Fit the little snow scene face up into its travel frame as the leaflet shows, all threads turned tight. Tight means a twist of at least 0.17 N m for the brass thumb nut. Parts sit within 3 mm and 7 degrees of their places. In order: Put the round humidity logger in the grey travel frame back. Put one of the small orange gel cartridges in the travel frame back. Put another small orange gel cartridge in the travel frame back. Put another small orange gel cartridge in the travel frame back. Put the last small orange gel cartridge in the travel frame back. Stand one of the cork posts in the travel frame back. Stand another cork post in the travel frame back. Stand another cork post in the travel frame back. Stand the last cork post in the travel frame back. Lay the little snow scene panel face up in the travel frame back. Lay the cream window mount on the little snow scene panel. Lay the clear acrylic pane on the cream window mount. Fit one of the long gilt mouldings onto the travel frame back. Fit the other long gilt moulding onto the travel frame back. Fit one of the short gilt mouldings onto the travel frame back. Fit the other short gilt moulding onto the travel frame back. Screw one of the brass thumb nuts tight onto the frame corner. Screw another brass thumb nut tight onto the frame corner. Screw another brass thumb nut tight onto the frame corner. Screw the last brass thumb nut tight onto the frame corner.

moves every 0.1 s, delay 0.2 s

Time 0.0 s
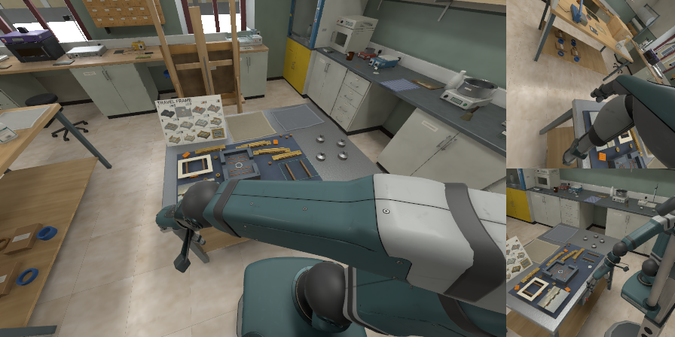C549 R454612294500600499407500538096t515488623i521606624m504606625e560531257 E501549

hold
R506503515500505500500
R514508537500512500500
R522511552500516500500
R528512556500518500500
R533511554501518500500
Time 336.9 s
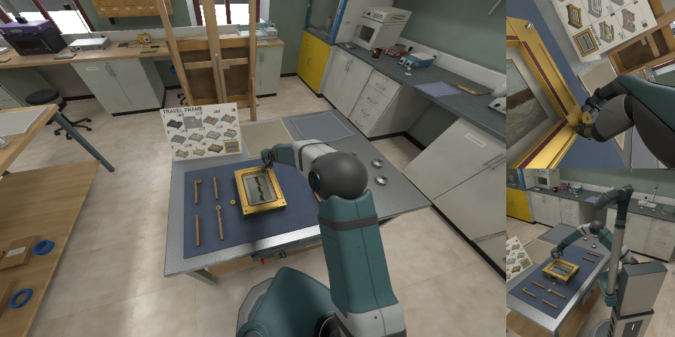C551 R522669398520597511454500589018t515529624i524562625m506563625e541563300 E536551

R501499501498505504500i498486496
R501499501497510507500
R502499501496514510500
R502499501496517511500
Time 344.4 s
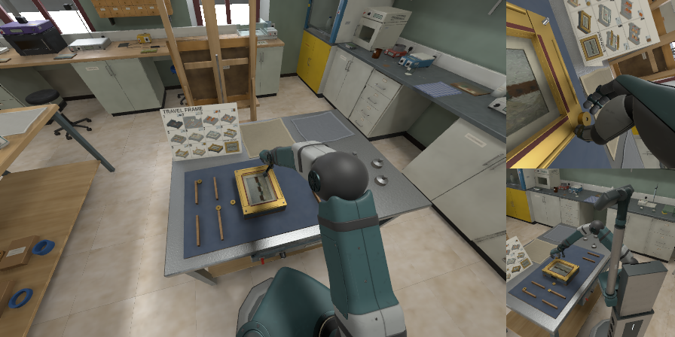C551 R522669398529593523439500579033t515523624i524572625m506571625e541563299 E536551

Rt500506500i500495500m500495500
Rt501507499i500495500m500495500
Ri500495500m500495500
Rt500501500i500495500m500495500
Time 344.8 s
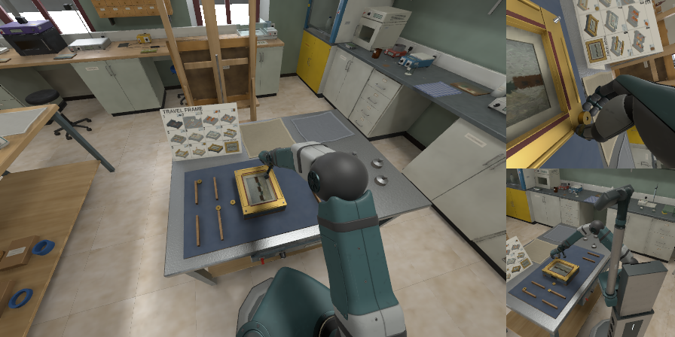C551 R522669398530592524438500578023t515528625i524566625m506565625e540562299 E536551

Ri500494500m500499500
Rt501507498i499497499m500497498
Rt502518495i499494498m500493497
Rt503527490i498489495m500489495
R500500500499501501500t503529489i498487495m499488494
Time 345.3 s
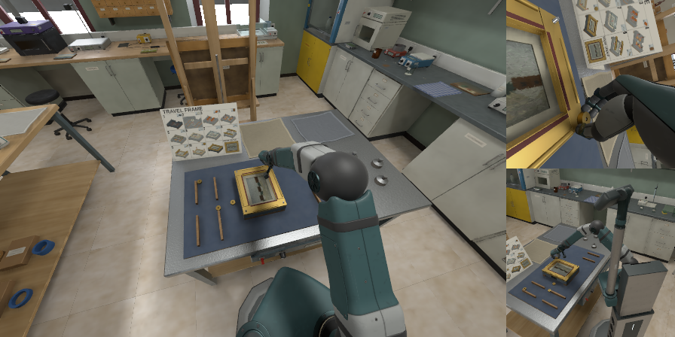C551 R522669398530592524438500578019t515528625i524563626m506562625e540562299 E536551

R501500501496507505500i498485495m499487495
R501499502493514510500
R502499503492519513500
R502499503492521515500
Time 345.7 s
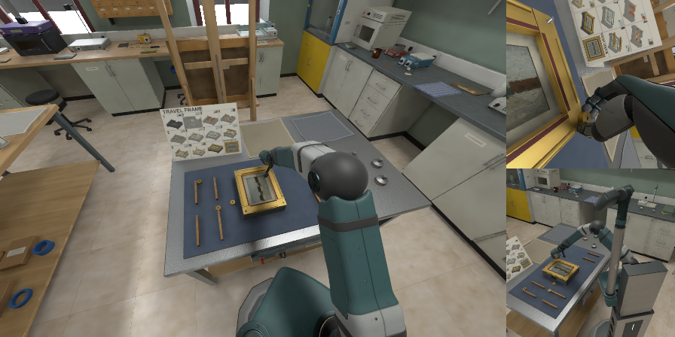C551 R522669399525595516447499584017t514530624i524562625m506561625e541563300 E536551

R502499502493522515500
R503499502495522515500
R503499501496521515500t509528490i497489496
R503499501498518513500
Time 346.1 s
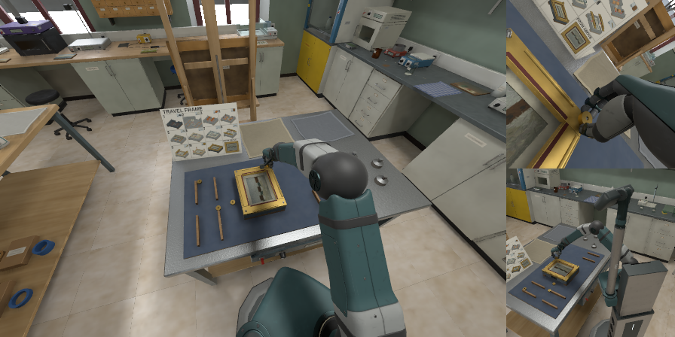C551 R522669399503600501479500598015t509530624i525560625m506561625e542564301 E536551

R502500500499511508500t513528490m499487494
R501500500
hold
Rt510521493i498491497m500490496
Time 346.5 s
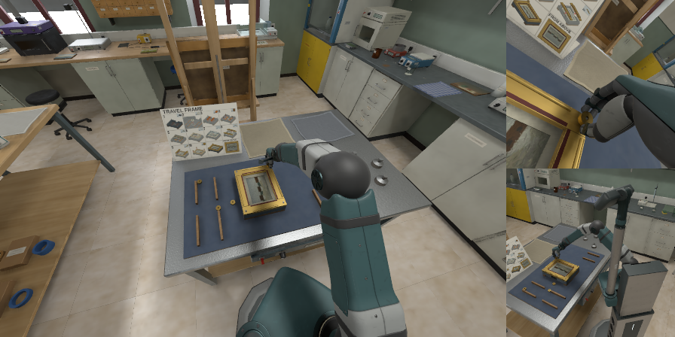C551 R523669399494600500492500600015t509530624i524560625m505561625e543564301 E536551

Rt503507498i499497499m500497499
Rt499499500i500501500m500501500
Rt500497500i500503500m500503500
Rt500496500i500505500m500505500
Rt504492500i500510500m501510500
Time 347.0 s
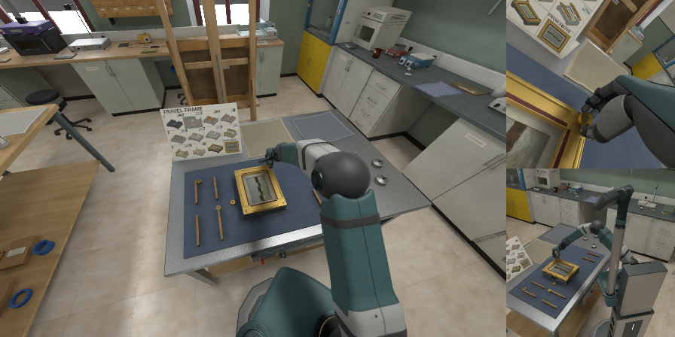C551 R523669399494600500492500600021t509527624i524563625m505563625e543564301 E536551

Rt505494500i500508500m501507500
Rt505496500
Rt503499500i500501500
hold
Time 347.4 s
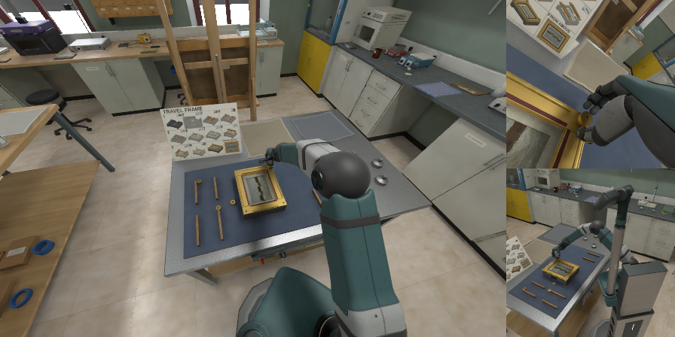C551 R523669399494600500492500600035t514521624i524571625m506571625e543564301 E536551

Rt501501500
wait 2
R499499500502492494500
R498499499503484489500
R497500499504481487500
R498500499504481486500
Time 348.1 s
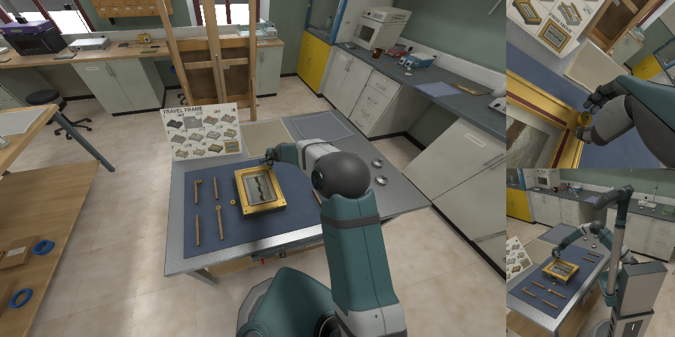C551 R523669399499600501484499599034t515522624i524571625m506571625e542564301 E536551

R498500498504481486500
R498500498504482487500
R498500499503489492500t500499501
R499500499501496497500t499503501i500495500m500495500
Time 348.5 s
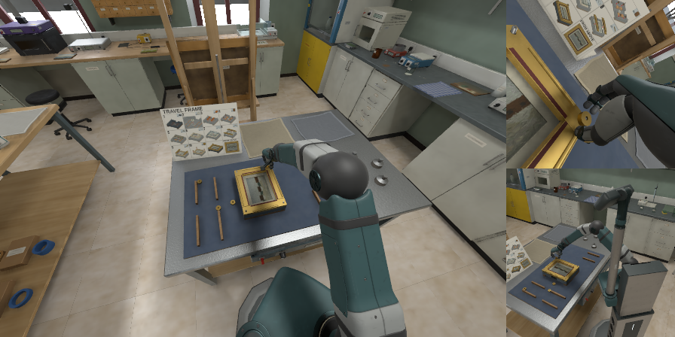C551 R522669399518598510457499590033t516523624i524571625m506571625e541563300 E536551

hold
Rt499505500i500495500m500495500
Rt500506500i500495500m500495500
Rt500505500i500495500m500495500
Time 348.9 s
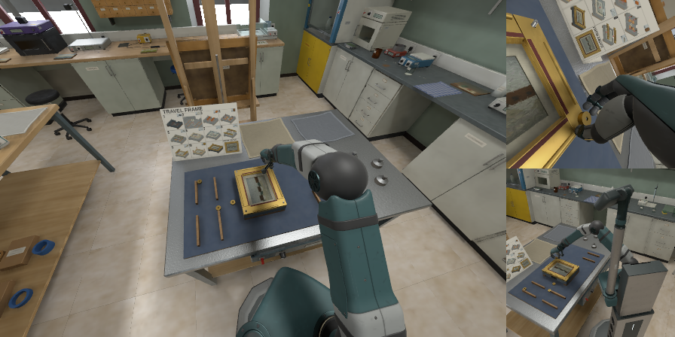C551 R522669399522597513451500587026t515526625i524567625m506567625e541563300 E536551

Rt500500499i500495500m500495500
Ri500494500m500499500
Rt501512497i499496499m500496498
Rt502524494i498492497m500492496
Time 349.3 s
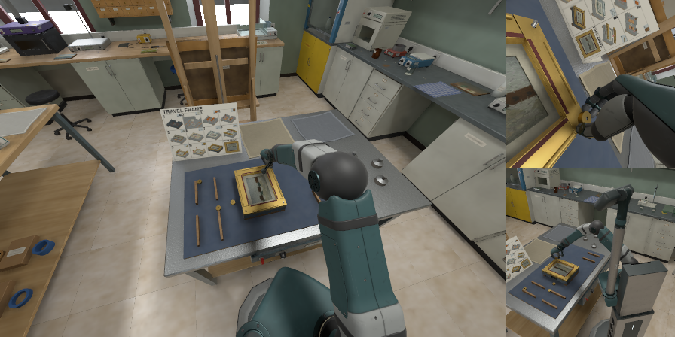C551 R522669399522597513451500587021t515527624i524562626m506563626e541563300 E536551

Rt503524493m500491496
R500500501499501501500t503521493m500492496
R501500502498507505500t503522493i499490496m500491496
R502499502496514510500t503525491i498489495m499490495
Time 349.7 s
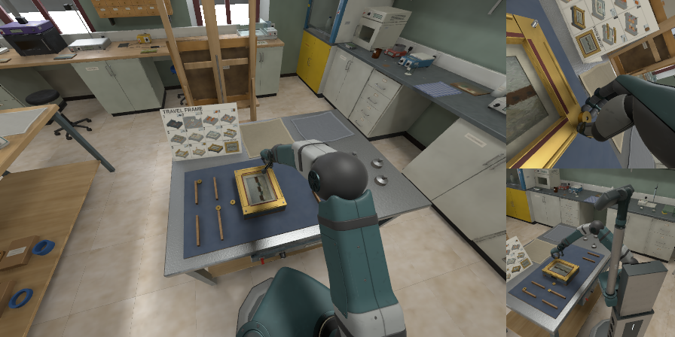C551 R522669399522597512452500587017t515530624i523562626m506562625e541563300 E536551

R502499502495518513500t504527490i498488495m499488495
R503499502495521514500t505528490
R504499502496522515500
R504500501498522515500t507528489
